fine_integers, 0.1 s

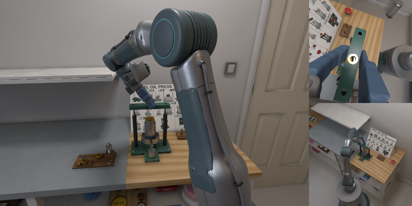R 494 120 255, 1 -58 -82, -100 -1 0, 33. Base. Camera -180 167 515, 93 -8 -35, -9 -100 -1
49364,11987,25532,18818,-18602,5983,3349,0,0,0

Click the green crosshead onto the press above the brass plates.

49938,11997,25625,18826,-18631,6004,2044,3,10,1
